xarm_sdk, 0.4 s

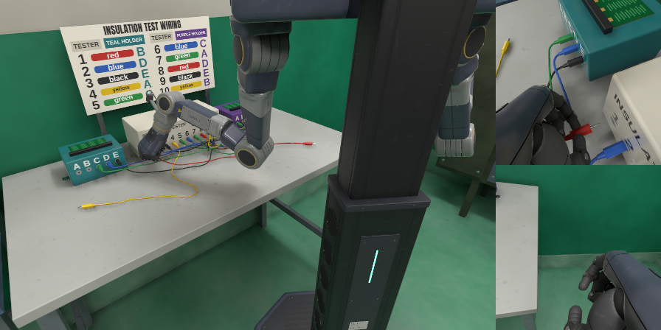R 443 -338 154, -4 40 -91, 100 9 0, 12, tips 17 28 106, 17 66 108, 6 43 74, -10 40 66, -21 39 59. L 358 567 42, 49 0 -87, 54 -79 31, 0, tips 18 -36 106, 19 -56 107, 6 -45 62, -10 -43 56, -22 -42 51. Base. Camera -598 273 532, 87 -3 -50, -6 -100 -3
right.set_servo_cartesian([443.2, -338.0, 154.4, -180.0, -23.9, 95.0])
right.set_gripper_position(105)
right.move_thumb(17.3, 27.9, 106.5)
right.move_index(17.3, 66.1, 107.6)
right.move_middle(6.2, 43.4, 73.9)
right.move_ring(-9.7, 40.0, 66.0)
right.move_little(-21.1, 39.4, 59.4)
left.set_servo_cartesian([357.8, 566.6, 42.0, 160.6, -22.6, 42.0])
left.set_gripper_position(1)
left.move_thumb(17.7, -35.6, 105.5)
left.move_index(18.6, -56.3, 107.3)
left.move_middle(6.1, -45.1, 62.4)
left.move_ring(-9.6, -42.6, 55.9)
left.move_little(-21.7, -41.6, 51.0)
base.move(0.0, 0.0, 0.0)

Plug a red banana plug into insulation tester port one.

right.set_servo_cartesian([443.1, -338.2, 154.4, -180.0, -23.9, 95.0])
right.set_gripper_position(107)
right.move_index(17.4, 66.2, 107.6)
right.move_middle(6.1, 43.8, 73.4)
right.move_ring(-9.9, 40.2, 65.8)
right.move_little(-20.9, 39.5, 59.5)
left.set_servo_cartesian([366.9, 571.2, 33.5, 161.3, -22.9, 41.6])
left.set_gripper_position(0)
left.move_thumb(19.7, -51.7, 96.6)
left.move_index(21.6, -40.3, 97.4)
left.move_middle(6.1, -45.1, 61.4)
left.move_ring(-10.8, -43.7, 54.9)
left.move_little(-21.7, -42.6, 50.0)
base.move(0.1, 0.1, 0.0)
